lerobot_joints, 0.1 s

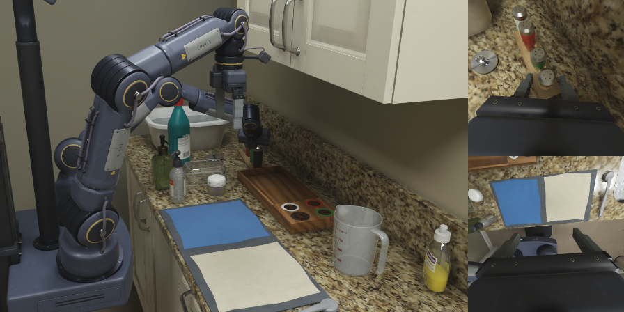R joints -21 14 8 66 -21 109 23, 413 -168 379, 0 0 -100, 0 -100 0, 110. L joints -6 58 -17 53 -50 51 77, 726 361 85, 38 55 -74, 82 -58 0, 54. Torso joints 544. Base. Camera 3 -1282 717, 34 88 -35, 94 -35 2
{"right_j1.pos": -21.1, "right_j2.pos": 14.5, "right_j3.pos": 7.5, "right_j4.pos": 65.7, "right_j5.pos": -20.5, "right_j6.pos": 108.7, "right_j7.pos": 23.4, "right_grip.pos": 100, "left_j1.pos": -6.1, "left_j2.pos": 58.3, "left_j3.pos": -17.2, "left_j4.pos": 52.6, "left_j5.pos": -50.2, "left_j6.pos": 50.8, "left_j7.pos": 77.0, "left_grip.pos": 49, "t1.pos": 544.4, "forward.pos": 0.0, "left.pos": 0.0, "turn_left.pos": 0.0}

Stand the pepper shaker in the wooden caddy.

{"right_j1.pos": -21.1, "right_j2.pos": 14.4, "right_j3.pos": 7.5, "right_j4.pos": 65.7, "right_j5.pos": -20.5, "right_j6.pos": 108.7, "right_j7.pos": 23.4, "right_grip.pos": 100, "left_j1.pos": -4.3, "left_j2.pos": 60.5, "left_j3.pos": -17.0, "left_j4.pos": 50.1, "left_j5.pos": -49.9, "left_j6.pos": 49.8, "left_j7.pos": 76.2, "left_grip.pos": 49, "t1.pos": 544.4, "forward.pos": 0.2, "left.pos": -0.2, "turn_left.pos": 0.0}
